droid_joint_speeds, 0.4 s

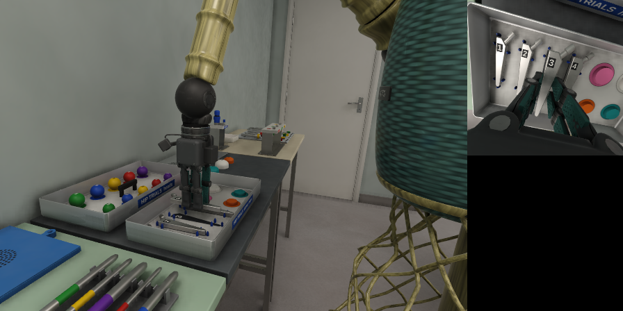R joints 130 -11 25 115 -40 -20 74, 588 50 61, 0 0 -100, -20 -98 0, 20. Torso joints 705. Base. Camera 403 613 320, 17 -95 -25, -98 -18 4

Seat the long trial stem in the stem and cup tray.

[-0.11, -0.09, -0.08, -0.05, 0.00, 0.12, 0.01, 0.87, 0.000, 0.000, 0.000, 0.000]
